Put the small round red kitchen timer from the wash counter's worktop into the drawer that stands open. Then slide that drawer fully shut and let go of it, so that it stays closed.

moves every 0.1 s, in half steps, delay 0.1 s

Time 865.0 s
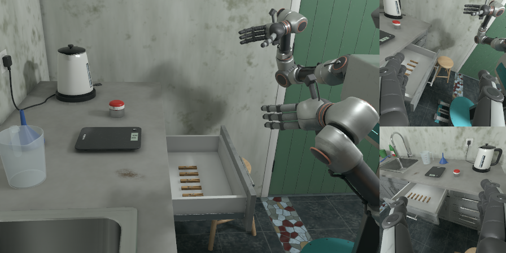C525 R569571624415528456454499589126t500425645i523574647m500574647r477574647e632626690 L571585469477529593593480529126t500576645i523426647m500426647r477426647e637632410

hold
B505500503
B517500509
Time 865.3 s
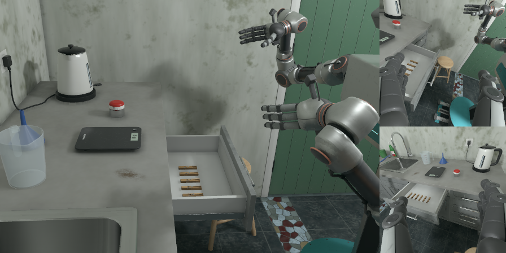C525 R569571624415528456454499589126t500425645i523574647m500574647r477574647e632626690 L571585469477529593593480529126t500576645i523426647m500426647r477426647e637632410

B532499518
B545498525
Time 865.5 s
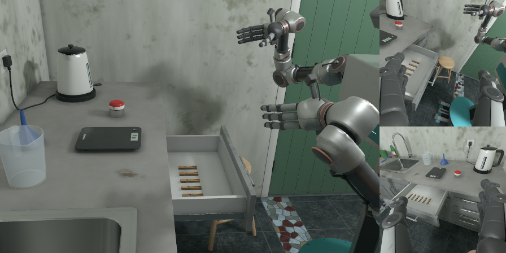C525 R565570621415528455453499588126t500425645i523574647m500574647r477574647e627625689 L569584467475529592593480531126t500576645i523426647m500426647r477426647e635632409

B553498529
B555497530
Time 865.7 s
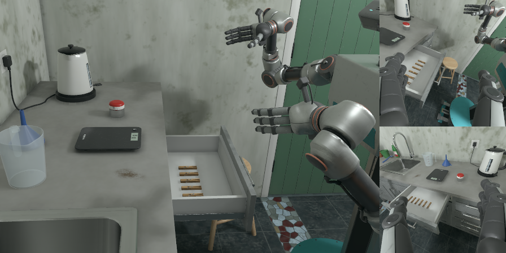C525 R550571615417528451449499586126t500425645i523574647m500574647r477574647e613625686 L561584460471529591591480535126t500576645i523426647m500426647r477426647e631632406

B550495528
B540495523
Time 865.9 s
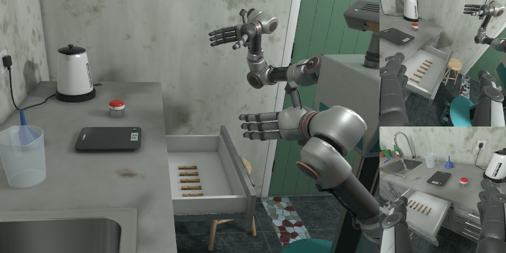C525 R534571607420528448445499584126t500425645i523574647m500574647r477574647e594625681 L552585453467529590590480539126t500576645i523426647m500426647r477426647e625632403

B527497516
B512499507
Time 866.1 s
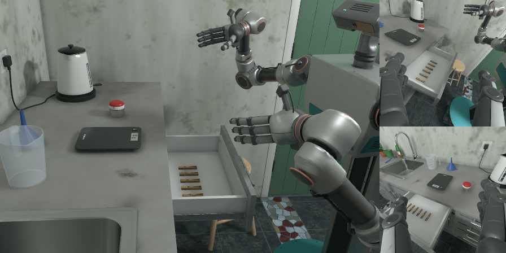C525 R522571601422528445442499581126t500425645i523574647m500574647r477574647e576625676 L546585448464529589588479542126t500576645i523426647m500426647r477426647e620632400

hold
hold
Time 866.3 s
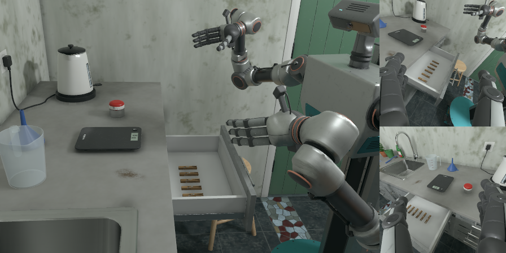C525 R521571601422528444442499581126t500425645i523574647m500574647r477574647e575625676 L546585448464529589588479543126t500576645i523426647m500426647r477426647e620632399

hold
hold
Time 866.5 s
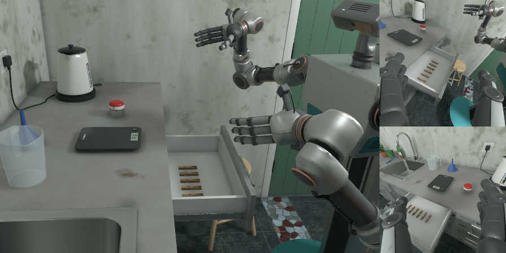C525 R523570601422528444442499581126t500425645i523574647m500574647r477574647e575625676 L547584448464529589588480543126t500576645i523426647m500426647r477426647e620632400

hold
hold
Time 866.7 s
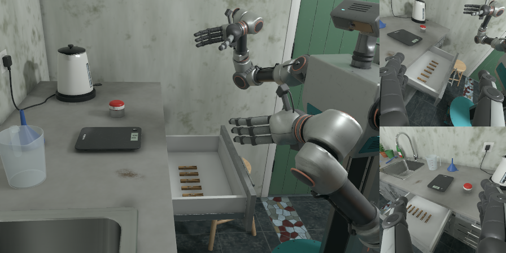C525 R522571601422528445442499581126t500425645i523574647m500574647r477574647e575626676 L547585448464529589588480543126t500576645i523426647m500426647r477426647e620632400

hold
hold
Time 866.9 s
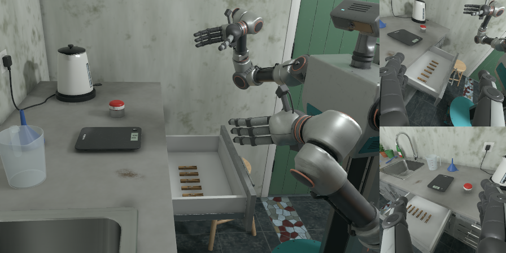C525 R522571601422528444442499581126t500425645i523574647m500574647r477574647e575626676 L547585448464529589588480543126t500576645i523426647m500426647r477426647e620632400

hold
R478510497502502494500t500502500i500498500m500498500r500498500
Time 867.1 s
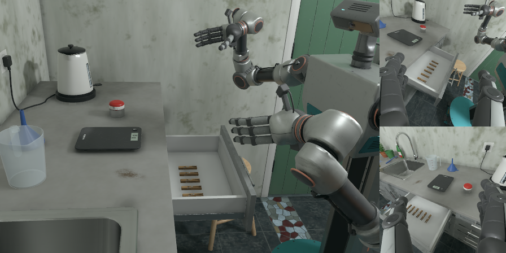C525 R522571601422528444442499581126t500425645i523574647m500574647r477574647e575626676 L547585448464529589588480543126t500576645i523426647m500426647r477426647e620632400

R453520494505504489500t500507500i500492500m500492500r500492500
R427530492510508483500t500512500i500488500m500488500r500488500
